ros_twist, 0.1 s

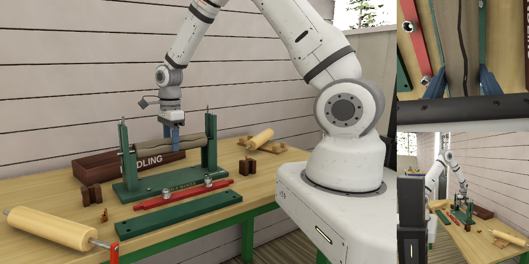R 403 -371 133, 1 -1 -100, 35 -94 1, 50. Base. Camera 449 494 390, -15 -96 -24, -99 16 -2

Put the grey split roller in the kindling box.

twist: {linear: {x: 0.000, y: 0.001, z: 0.189}, angular: {x: 0.00, y: 0.00, z: 0.00}}
gripper: {position: 0.040}
cmd_vel: {linear: {x: 0.000, y: 0.000}, angular: {z: 0.00}}
